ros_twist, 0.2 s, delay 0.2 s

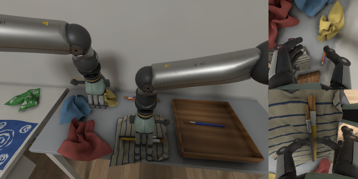R 427 -5 19, -15 -1 -99, -99 -3 15, 15, tips 0 -19 129, 23 82 143, 0 14 131, -23 82 143. L 552 191 132, 26 1 -97, 97 -2 26, 60, tips 0 40 145, 23 -38 147, 0 -38 147, -23 -38 147. Base. Camera 139 8 552, 75 7 -66, 9 -100 0

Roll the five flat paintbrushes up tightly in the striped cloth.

right_twist: {linear: {x: 0.004, y: 0.009, z: -0.025}, angular: {x: 0.00, y: 0.01, z: 0.07}}
right_gripper: {position: 0.000}
right_thumb: {thumb_x: 0.000, thumb_y: 0.000, thumb_z: 0.000}
right_index: {index_x: 0.000, index_y: 0.000, index_z: 0.000}
right_middle: {middle_x: 0.000, middle_y: 0.000, middle_z: 0.000}
right_ring: {ring_x: 0.000, ring_y: 0.000, ring_z: 0.000}
left_twist: {linear: {x: 0.000, y: 0.000, z: 0.000}, angular: {x: 0.00, y: 0.00, z: 0.00}}
left_gripper: {position: 0.060}
left_thumb: {thumb_x: 0.000, thumb_y: 0.000, thumb_z: 0.000}
left_index: {index_x: 0.000, index_y: 0.000, index_z: 0.000}
left_middle: {middle_x: 0.000, middle_y: 0.000, middle_z: 0.000}
left_ring: {ring_x: 0.000, ring_y: 0.000, ring_z: 0.000}
cmd_vel: {linear: {x: 0.000, y: 0.000}, angular: {z: 0.00}}
